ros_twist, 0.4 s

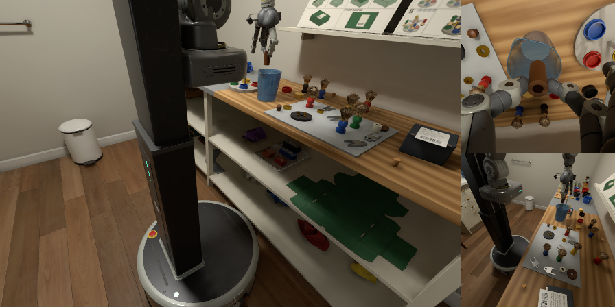R 516 230 1085, 13 -3 -99, 22 98 0, 22, tips 0 -24 175, 30 96 176, 0 21 178, -30 94 176. Base. Camera -251 -608 1226, 47 69 -55, 84 -55 3

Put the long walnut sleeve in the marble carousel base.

twist: {linear: {x: 0.046, y: 0.274, z: 0.042}, angular: {x: 0.00, y: 0.00, z: 0.00}}
gripper: {position: 0.008}
thumb: {thumb_x: 0.000, thumb_y: 0.000, thumb_z: 0.000}
index: {index_x: 0.000, index_y: 0.000, index_z: 0.000}
middle: {middle_x: 0.000, middle_y: 0.000, middle_z: 0.000}
ring: {ring_x: 0.000, ring_y: 0.000, ring_z: 0.000}
cmd_vel: {linear: {x: 0.000, y: 0.000}, angular: {z: 0.000}}
